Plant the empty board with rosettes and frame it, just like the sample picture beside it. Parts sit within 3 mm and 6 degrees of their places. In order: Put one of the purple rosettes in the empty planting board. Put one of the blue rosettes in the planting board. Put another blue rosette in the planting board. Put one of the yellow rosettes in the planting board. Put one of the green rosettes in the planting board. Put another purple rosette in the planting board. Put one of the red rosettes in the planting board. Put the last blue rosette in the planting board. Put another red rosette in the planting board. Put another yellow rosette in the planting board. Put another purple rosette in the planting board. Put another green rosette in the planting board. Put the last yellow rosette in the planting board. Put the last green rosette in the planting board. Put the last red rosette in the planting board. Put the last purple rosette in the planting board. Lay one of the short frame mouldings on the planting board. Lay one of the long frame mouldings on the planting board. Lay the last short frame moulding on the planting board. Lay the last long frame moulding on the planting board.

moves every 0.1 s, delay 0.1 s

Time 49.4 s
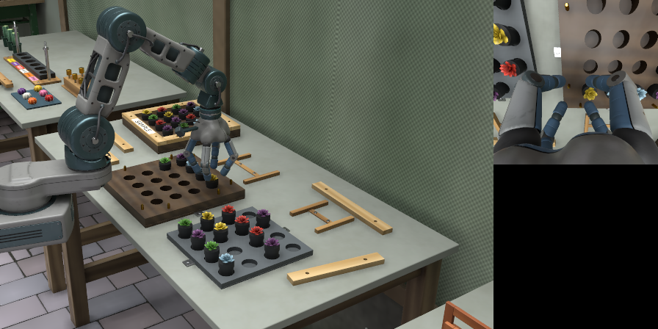C525 R483701664500600500519500598055t500463658i537500658m500537658r463500657e431596634

R536500460
R536500460
R536500460
R536500459
R536501459
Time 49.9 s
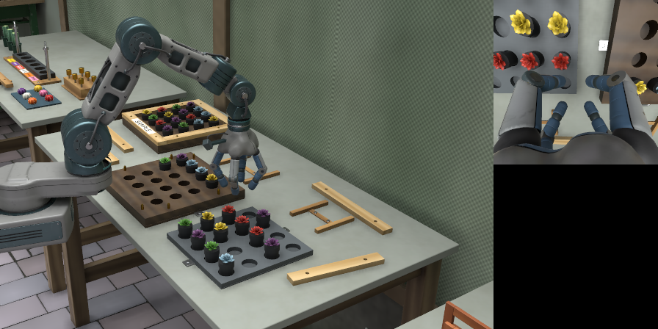C525 R502701643500600500518500598055t500463658i537500658m500537658r463500657e443600624

R532505465
R524510474
R514509485
R505504494
hold
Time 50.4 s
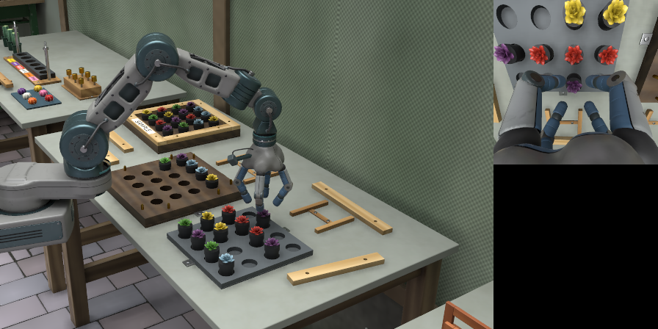C525 R517705627499600500519500598055t500463658i537500658m500537658r463500657e453607617

R500500500
hold
R500503500t500505500i494500500m500495500r504500500
R500516500
R500528500t500505500i494500500m500495500r504500500
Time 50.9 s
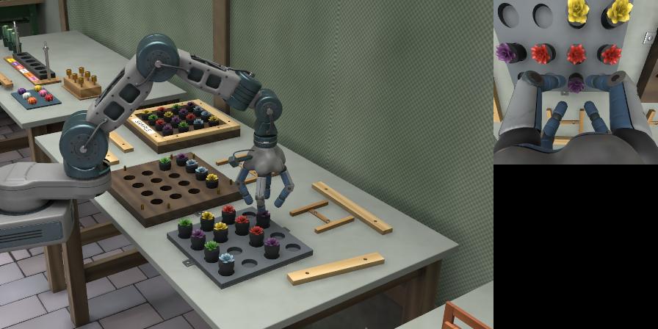C525 R517705627500600500519500598054t500463658i537500658m500536658r464500657e453607617

R500528500t500505500i494500500m500495500r504500500
R500519500t500505500i494500500m500495500r504500500
R499509500t500505500i494500500m500495500r504500500
Rt500505500i494500500m500495500r504500500
R500500500t500505500i494500499m500495500r504500500
